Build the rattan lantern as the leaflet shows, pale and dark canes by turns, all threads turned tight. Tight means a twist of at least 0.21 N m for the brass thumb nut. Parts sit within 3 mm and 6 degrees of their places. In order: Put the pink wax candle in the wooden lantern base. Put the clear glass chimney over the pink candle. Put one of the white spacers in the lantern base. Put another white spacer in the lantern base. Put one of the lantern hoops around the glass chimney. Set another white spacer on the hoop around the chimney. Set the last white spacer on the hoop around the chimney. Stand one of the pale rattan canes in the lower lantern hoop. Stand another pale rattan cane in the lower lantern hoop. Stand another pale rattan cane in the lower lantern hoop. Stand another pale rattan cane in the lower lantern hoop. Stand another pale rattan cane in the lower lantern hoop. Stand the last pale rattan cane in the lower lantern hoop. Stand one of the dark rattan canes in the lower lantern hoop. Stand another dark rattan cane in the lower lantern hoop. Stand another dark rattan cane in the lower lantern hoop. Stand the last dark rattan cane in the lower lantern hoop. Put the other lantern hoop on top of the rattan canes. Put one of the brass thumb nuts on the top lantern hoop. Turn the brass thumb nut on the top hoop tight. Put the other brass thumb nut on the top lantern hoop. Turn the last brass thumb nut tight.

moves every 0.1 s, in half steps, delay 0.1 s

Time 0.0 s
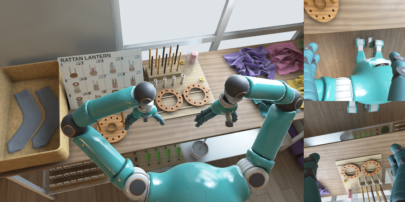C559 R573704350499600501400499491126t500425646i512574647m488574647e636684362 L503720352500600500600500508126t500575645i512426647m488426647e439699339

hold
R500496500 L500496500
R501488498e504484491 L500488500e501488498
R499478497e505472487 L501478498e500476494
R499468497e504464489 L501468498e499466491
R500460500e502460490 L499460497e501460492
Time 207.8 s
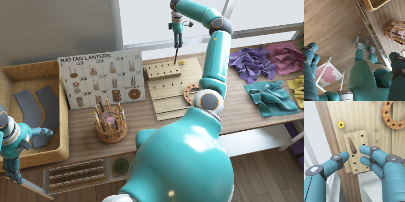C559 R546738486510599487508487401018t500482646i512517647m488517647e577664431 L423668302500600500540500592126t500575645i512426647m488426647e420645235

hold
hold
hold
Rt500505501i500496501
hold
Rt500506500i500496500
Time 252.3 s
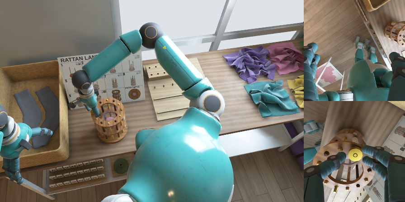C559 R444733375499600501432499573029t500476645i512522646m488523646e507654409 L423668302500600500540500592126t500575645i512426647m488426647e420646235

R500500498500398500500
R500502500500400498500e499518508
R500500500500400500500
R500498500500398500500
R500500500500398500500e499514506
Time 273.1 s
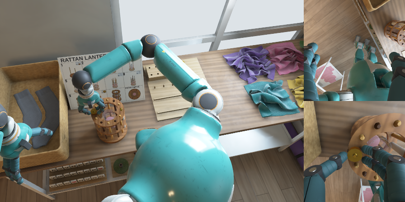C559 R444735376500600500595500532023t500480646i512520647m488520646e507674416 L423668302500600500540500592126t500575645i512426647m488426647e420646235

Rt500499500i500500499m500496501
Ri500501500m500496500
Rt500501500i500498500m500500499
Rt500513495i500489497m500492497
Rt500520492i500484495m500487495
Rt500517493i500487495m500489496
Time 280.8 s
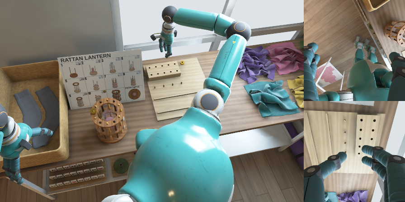C559 R530727462499600500468500595027t500477645i512522647m488521646e593662424 L423668302500600500540500592126t500575645i512426647m488426647e420646235

R573506573502486498500
R573506575502486500500
R573508575502484500500
R570520571500482498500e487502505
R564534566500482498500e479502512
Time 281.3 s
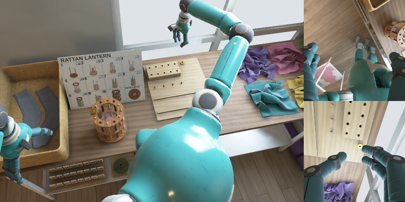C559 R551730482499600500455500589027t500477645i512522647m488521646e596663424 L423668302500600500540500592126t500575645i512426647m488426647e420646235

R549556555502482500500e479510512
R539582538502482500500e476518518
R520600520500482500500
R507602509502484500500
R502604502502486500500
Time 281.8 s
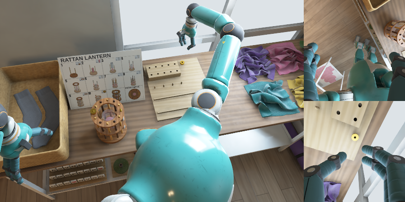C559 R561750493499600500441500581027t500477645i512522647m488521646e589667428 L423668302500600500540500592126t500575645i512426647m488426647e420646235

R500600500500486500500
R498582500500490500500
R500558500
R500532498
R500514500
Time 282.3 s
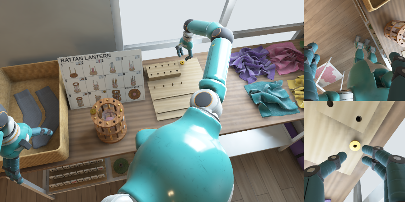C559 R561772494500600500434500575027t500477645i512522647m488521646e583677432 L423668302500600500540500592126t500575645i512426647m488426647e420646235

R498504500
R498502500500498500500
hold
hold
hold
R502516500t500496500i500504500m500505500
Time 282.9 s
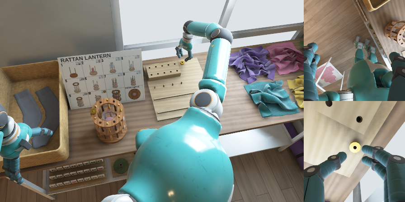C559 R561773494500600500433500575027t500477645i512522647m488521646e582678433 L423668302500600500540500592126t500575645i512426647m488426647e420646235

R502532500e485514505
R502538500i500504500e483518506
R500534502e488518503
R502534500e490522503
R500524502e490516503
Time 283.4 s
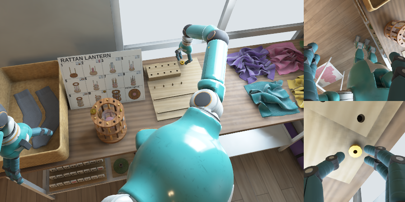C559 R562780494500600500433500575035t500473645i512526647m488526646e579682434 L423668302500600500540500592126t500575645i512426647m488426647e420646235

R500516498
hold
hold
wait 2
Rt500504500i500495500m500496500
Rt500505500i500494500m500495500
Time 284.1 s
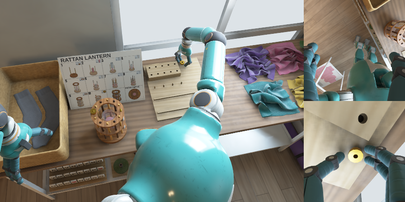C559 R561784494500600500433500575036t500473645i512526647m488526646e578684434 L423668302500600500540500592126t500575645i512426647m488426647e420646235

Ri500494500
Rt500505500i500494500m500495500
Rt500505500i500494500m500495500
Ri500494499m500495500
Rt500499500i500499499m500495500
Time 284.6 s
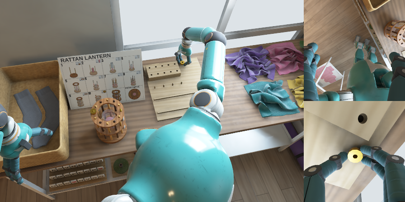C559 R561784494500600500433500575022t500480645i512518647m488520647e578684434 L423668302500600500540500592126t500575645i512426647m488426647e420646235

Rt500503499i500497499m500499500
Rt500508497i500494498m500497498
Rt500511496i500492498m500495498
R500496500t500508497i500494498m500495498
R498468498i500493498
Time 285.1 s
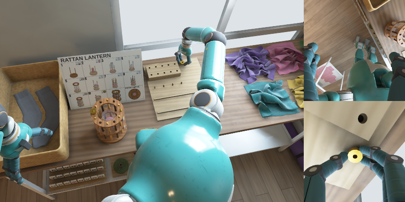C559 R561784494500600500433500575019t500481645i512517647m488518646e578684434 L423668302500600500540500592126t500575645i512426647m488426647e420646235

R495440493500498500500
R482424476500494500500
R470422459500488500500t500508497i500492497m500494498
R455434442500482500500t500510497i500491497m500493498
R446452429500480500500
